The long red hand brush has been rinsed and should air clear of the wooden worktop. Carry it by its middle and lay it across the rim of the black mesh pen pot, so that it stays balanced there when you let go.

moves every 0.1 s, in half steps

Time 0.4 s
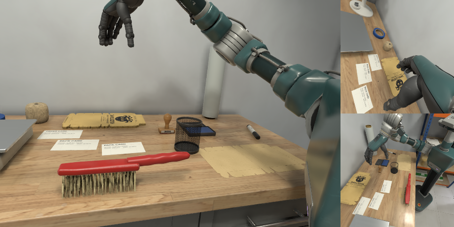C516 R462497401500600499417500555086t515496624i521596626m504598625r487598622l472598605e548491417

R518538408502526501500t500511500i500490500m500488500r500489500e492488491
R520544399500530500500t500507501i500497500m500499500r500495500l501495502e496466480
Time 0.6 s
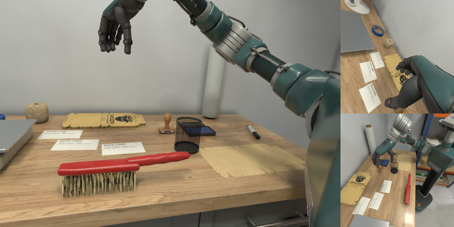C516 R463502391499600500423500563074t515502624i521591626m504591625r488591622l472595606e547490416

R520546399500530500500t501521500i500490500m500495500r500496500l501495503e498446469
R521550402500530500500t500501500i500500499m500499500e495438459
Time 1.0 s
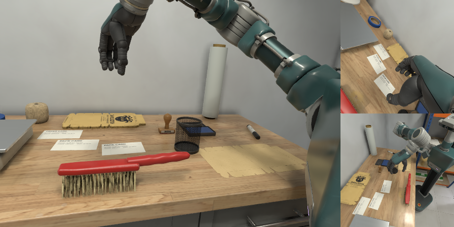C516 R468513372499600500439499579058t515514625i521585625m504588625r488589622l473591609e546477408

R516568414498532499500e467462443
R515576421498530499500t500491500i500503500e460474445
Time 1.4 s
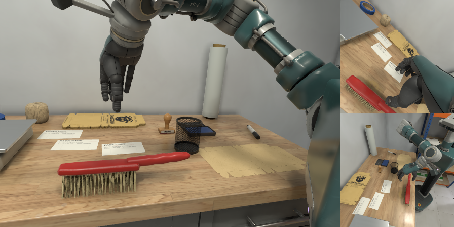C516 R471530356500600500458500591068t515505625i521588625m504588625r488589622l472591609e538471396

R508588460500528500500e458502454
R505576475499524502500e462514470
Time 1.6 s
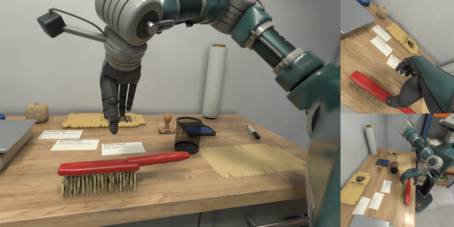C516 R472539353500600501468499595068t515505625i521588625m504588625r488589622l472591609e534471390

R502560486499518502500
R501536493500510500500
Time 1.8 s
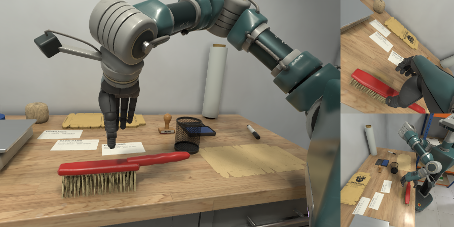C516 R472545352500600500473500596068t515505625i521588625m504588625r488589622l472591609e531473389

hold
hold
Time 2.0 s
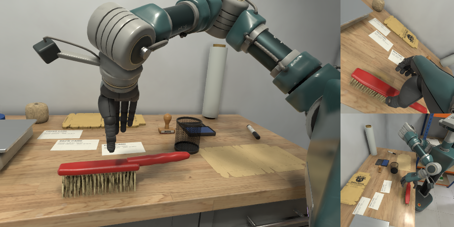C516 R472546352500600500474500597068t515505625i521588625m504588625r488589622l472591609e530474388

hold
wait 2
R501498496
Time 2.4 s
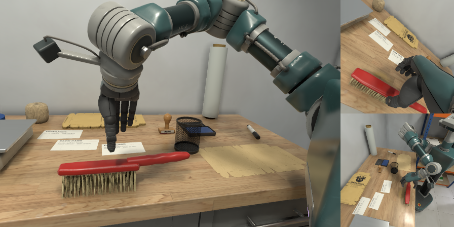C516 R472545352500600500474500597068t515505625i521588625m504588625r488589622l472591609e530474388

hold
hold
R501504496m500499500l500499500
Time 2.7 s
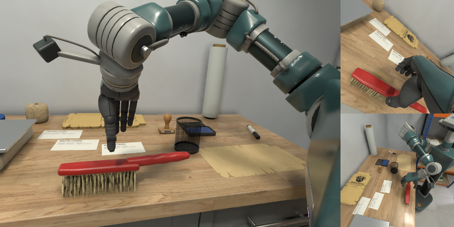C516 R472545352500600500474500597068t515505625i521588625m504588625r488589622l472591609e530474388

R504524495t500504500i500496500m500495500r500495500l500493501
R508544494
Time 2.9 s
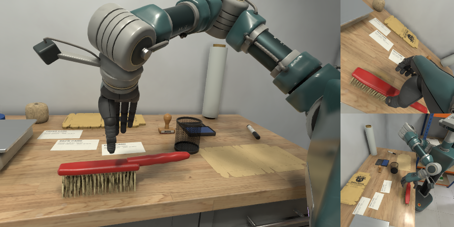C516 R472547352500600500474500597066t515506625i521587625m504587625r488588622l473588609e529474388

R510556495t500504500i500495500m500495500r500495500l500494500
R505556497t500504500i500495500m500495500r500495500l500496500
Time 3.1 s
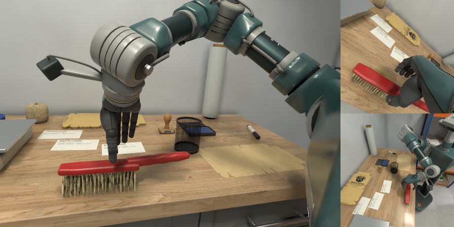C516 R473553351500600500474500597060t515509625i521584625m504584625r488584622l473583610e527477388

R503546497t500504500i500495500m500495500r500495500l500496500
R501530498t500504500i500495500m500495500r500495500l500496500
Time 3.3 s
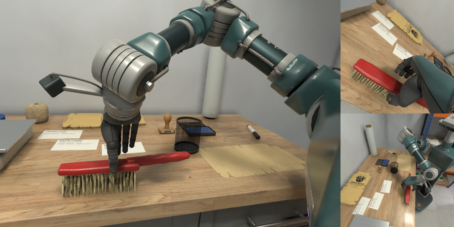C516 R473558351500600500474500596054t515511625i521580625m504580625r488581622l472581609e525479388

R501514498t500504500i500495500m500495500r500495500l500496500
Rt500504500i500495500m500495500r500495500l500496500
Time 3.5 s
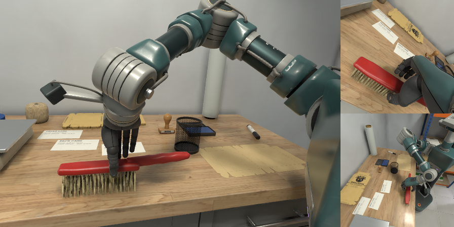C516 R473560351500600500474500597049t515513625i521578626m504577625r488578622l472578609e525480388

Rt500504500i500495500m500495500r500495500l500496500
Rt500505500i500495500m500495500r500495500l500496500
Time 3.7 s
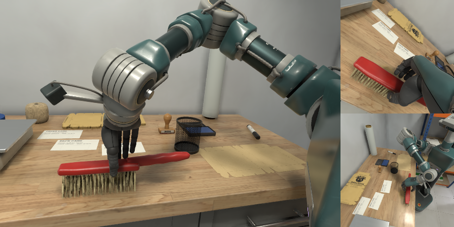C516 R473560351500600500474500597044t515516625i521574626m504574625r488575622l472575609e525480388

Rt500505500i500495500m500495500r500495500l500496500
Rt500505500i500494500m500495500r500495500l500495500
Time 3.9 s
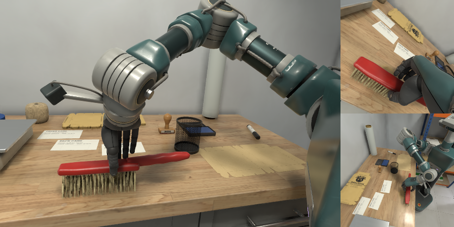C516 R473560351500600500474500597037t515519625i521571626m504571625r488572622l472573609e525480388

Rt500505500i500494500m500495500r500495500l500495500
Rt500501500i500494500m500495500r500495500l500495500
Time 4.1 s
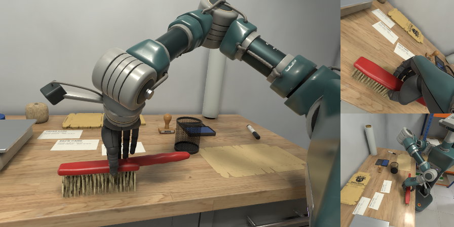C516 R473560351500600500474500597034t515520625i521568626m504569626r488569622l472570609e525480388

Rt500507499i500497499m500499499r500494500l500495500
Rt501518496i500494498m500498498r500496500
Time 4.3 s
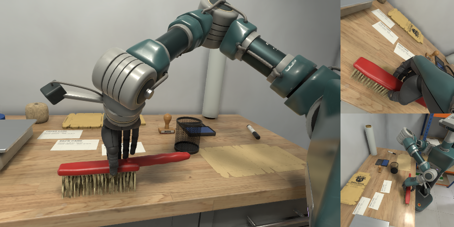C516 R473560351500600500474500597033t515519625i521567626m504567626r488566622l472567609e525480388

Rt502528492i500490496m500496497r500497499
Rt502528492i499488496m500494498r500495498
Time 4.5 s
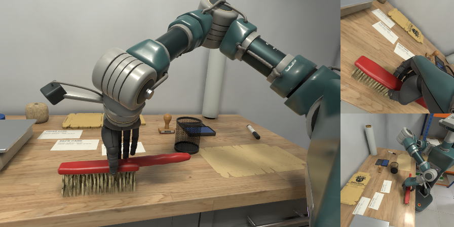C516 R473560351500600500474500597031t516522624i521568625m504568625r487567622l472565609e525480388

Ri499485496m500492498l500499500
Rr501495498
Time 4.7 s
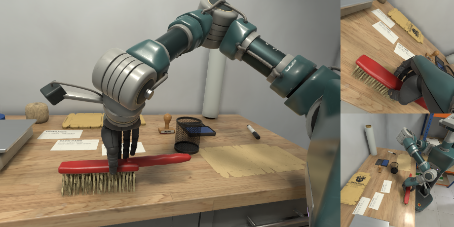C516 R473560351500600500474500596030t516522624i520568625m504568625r487566622l472565609e525480388

R503494497t500526492r501496499
R503474497
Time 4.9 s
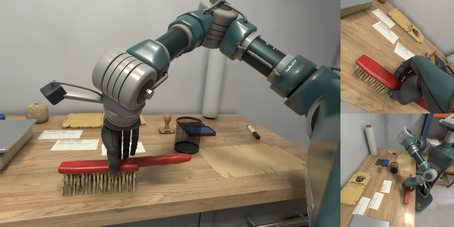C516 R473560351500600500474500596030t516522624i520568626m504567625r488566622l472564609e525480388

R501446498
R504418501
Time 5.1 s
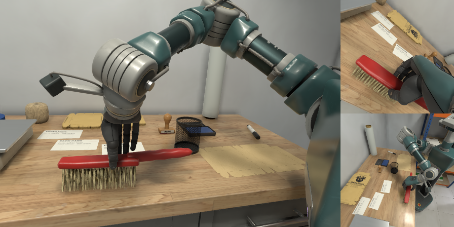C516 R473555351500600500474500596030t516522624i520568626m504567625r488566622l472564609e527478389

R512402508
R524400521e554456520
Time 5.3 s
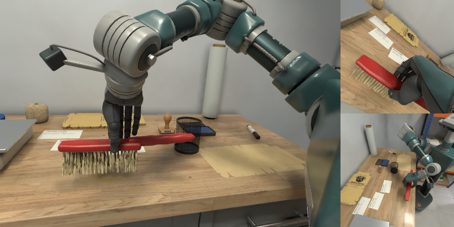C516 R474545352500600500474500596030t516522624i520568626m504567625r488566622l472564609e531474389

R535410536e568456529
R550430553e583452532
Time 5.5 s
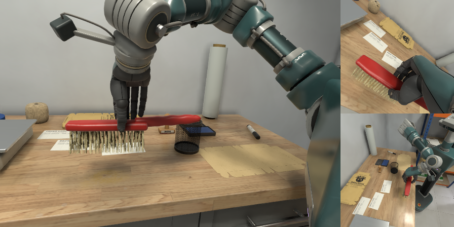C516 R478536356500600500474500596030t516522624i520568626m504567625r488566622l472564609e538469392

R559450563t499526493e591464541
R567466570e591484554
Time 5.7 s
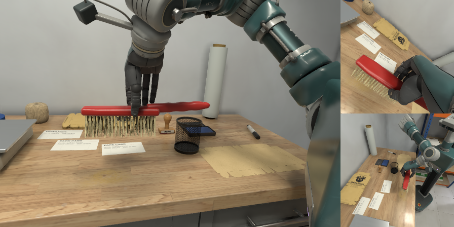C516 R484530363500600500474500596030t516522624i520568626m504567625r488566622l472564609e547465396

R568476574500500500500e589504563
R570484575502500501500e590514564
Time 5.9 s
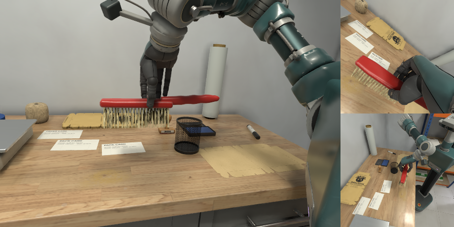C516 R491528371499600500474500596030t516522625i520568626m504567625r488566622l472564609e557465403

R570490575e591522559
R571496574e594530556
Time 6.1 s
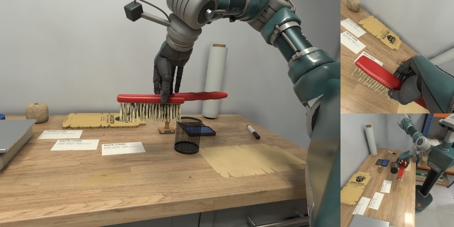C516 R498527379499600500473499596030t516522625i520568626m504567625r488566622l472564609e567467409

R570498573e596540553
R570502575t499526492m501493498e597548549
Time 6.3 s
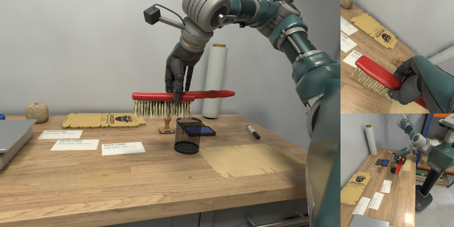C516 R505527387499600500473499596030t516522625i520568626m504567625r488566622l472564609e577471415

R568504574e597556543
R563508567e591560535
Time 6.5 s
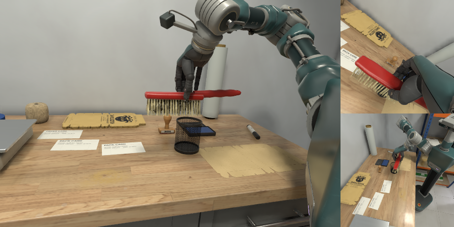C516 R513527396499600500473500596030t516522625i520568626m504567625r488567622l472564609e587476420

R556514558e580562529
R542516544
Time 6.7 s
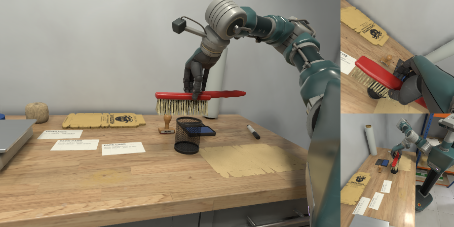C516 R519529402499600500473500596030t515522625i520568626m504567625r488567622l472564609e596483423

R528518526
R512512510
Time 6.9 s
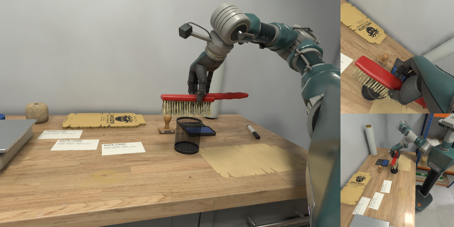C516 R522531406499600500473499596030t515522625i520568626m504567625r488567622l472564609e600487424

hold
hold
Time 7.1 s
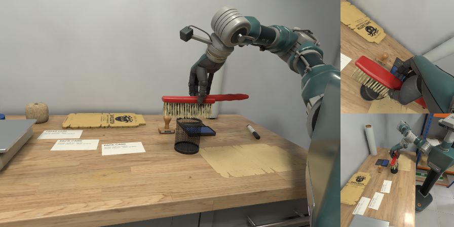C516 R522532406499600500473499596030t515522625i520568626m504567625r488567622l472564609e600488424

hold
R503498497502500501500
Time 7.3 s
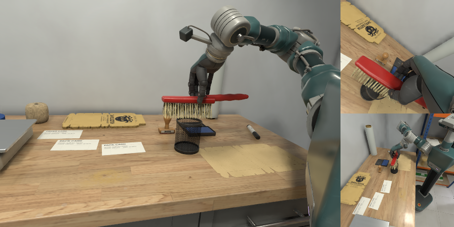C516 R522532406499600500473499596030t515522625i520568626m504567625r488567622l472564609e600488424

R500500497
R498504499503500500500
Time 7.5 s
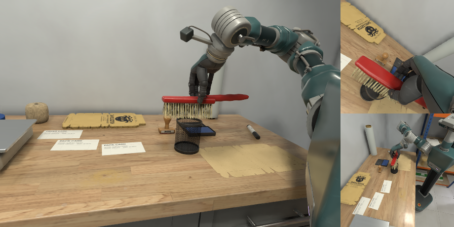C516 R522532406498600501473499596030t515522625i520568626m504567625r488567622l472564609e601488425

R497508497504500501500
R497508497504500501500
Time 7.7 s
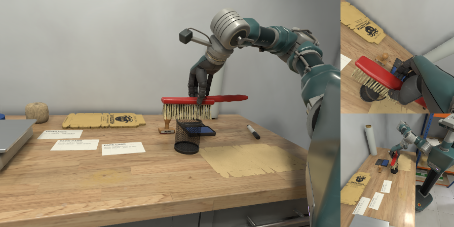C516 R522533407498600502473497596030t515522625i520568626m504567625r488567622l472564609e600488425

R500506497
R500506497
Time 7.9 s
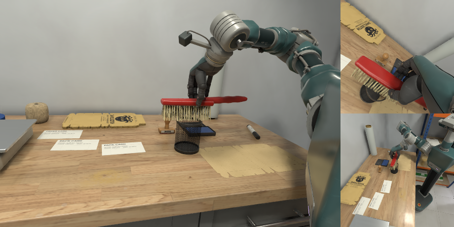C516 R522534407498600503473496596030t515522625i520568626m504567625r488567622l472564609e600488425

R501506496
R501506496
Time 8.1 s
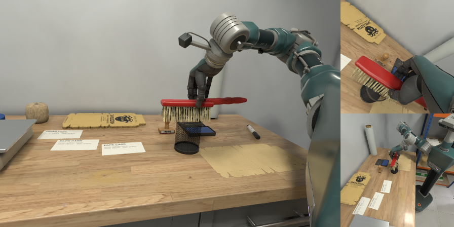C516 R522535407498600503473496596030t515522625i520568626m504567625r488567622l472564609e599488425

R501506496t498526492r500495498
R500506497
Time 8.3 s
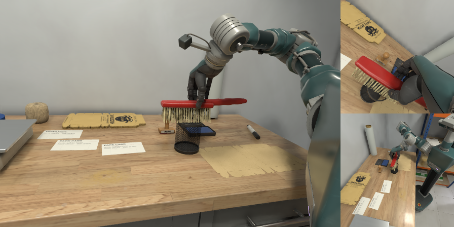C516 R522536407498600503473496596030t515522625i520568626m504567625r487567622l472564609e599489425

R500498497
hold
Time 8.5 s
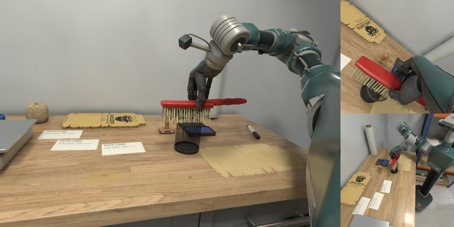C516 R522535407498600503473496596030t515522624i520568626m504567625r487567622l472564609e599489425

hold
hold
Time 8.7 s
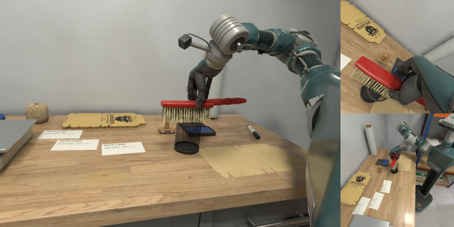C516 R522535407498600503473496596030t514522624i520567626m504567625r487567622l472564609e599489425

hold
hold
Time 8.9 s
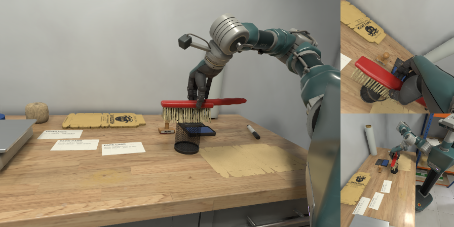C516 R522535407498600503473496596030t514522624i520567626m504567625r487567622l472564609e599489425

Rt499517496i500490498m500495499r501497499
Rt500504500i500498500m500499500r500499500
Rt500499500i500501500m500501500r500501500l500501500
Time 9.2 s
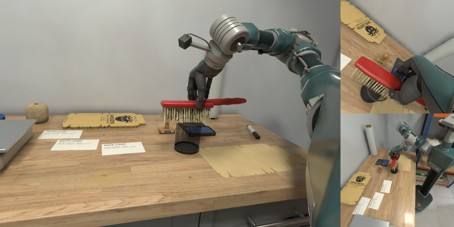C516 R522535407498600503473496596032t514521625i520568626m504568626r487567622l472564609e599489425

Rt500499500i500501500m500501500r500501500l500502500
Rt500499500i500502500m500502500r500502500l500503500
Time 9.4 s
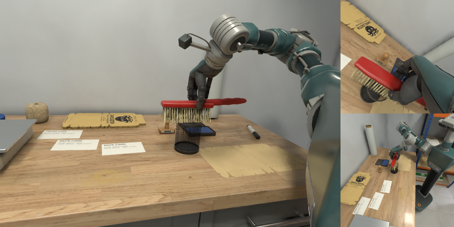C516 R522535407498600503473496596034t515520625i520569626m504569626r487568622l472565609e599489425

Rt500498500i500503500m500503500r500503500l500503500
Rt500495499i500508499m500507499r500508500l500509500
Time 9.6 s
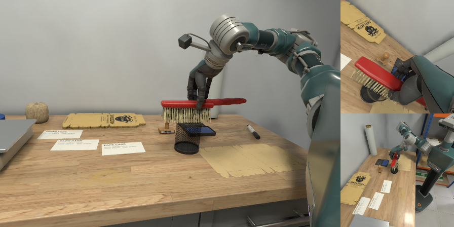C516 R522535407498600503473496596036t515519625i520570626m504570626r487570622l472567609e599489425

Rt500491499i500512499m500511499r500512500l499517500
Rt500490500i500512500m500513500r500513500l500518500
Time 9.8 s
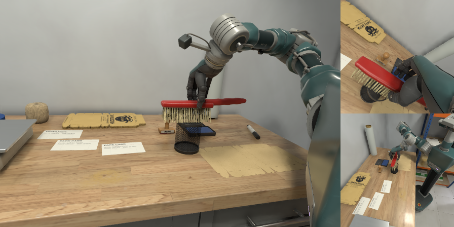C516 R522535407498600503473496596047t514515624i521577625m504576625r487576622l472575610e599489425

Rt500494500l501512499
hold
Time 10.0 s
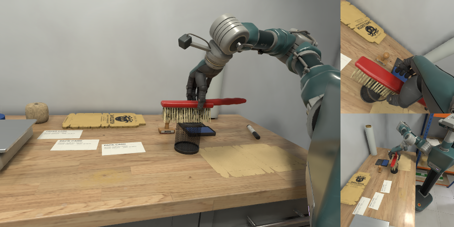C516 R522535407498600503473496596060t514509624i521584626m504584625r487584622l472586609e599489425

hold
R503494497
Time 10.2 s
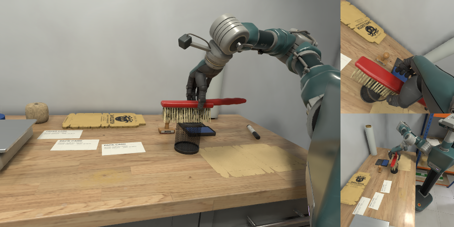C516 R522535407498600503473496596061t514509624i521584626m504585625r487585622l473587609e599489425

R503480497
R501462496
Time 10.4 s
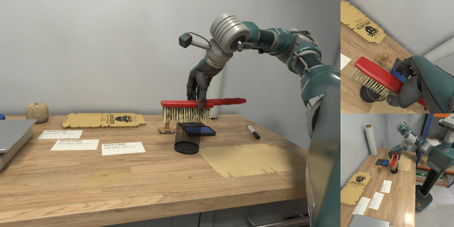C516 R522534407498600503473496596061t514509624i521584626m504585625r487585622l473587609e600488425

R501438496
R501424496
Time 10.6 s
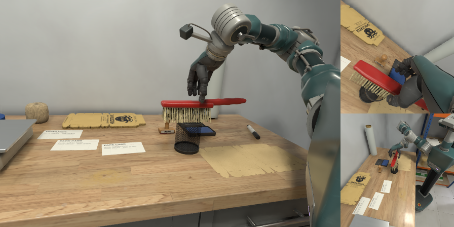C516 R522528407498600503473496596061t514509624i521584626m504585625r487585622l473587609e600487424

R501422496
R500434497e503476487
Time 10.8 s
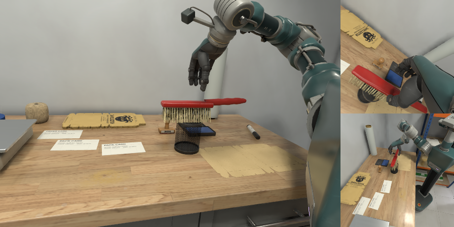C516 R522520406498600503473496596061t514509624i521584626m504585625r487585622l473587609e600484423

R501454498
R501472496
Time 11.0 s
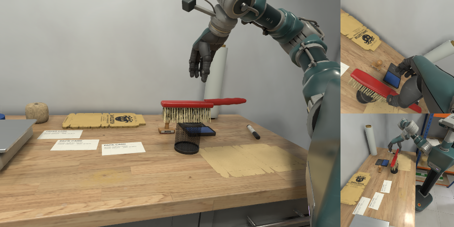C516 R522514407498600503473496596061t514509624i521584626m504585625r487585622l473587609e600482421

R501486496
hold
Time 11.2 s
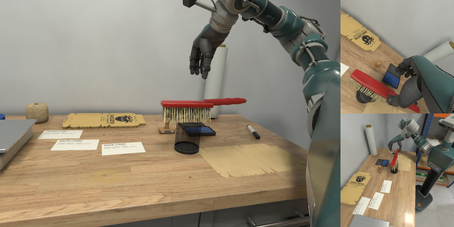C516 R522513406498600503473496596061t514509624i521584626m504585625r487585622l473587609e600481421

hold
hold
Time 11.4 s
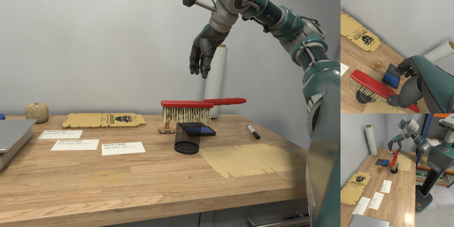C516 R522513406498600503473496596061t514509624i521584626m504585625r487585622l473587609e600481421

hold
hold
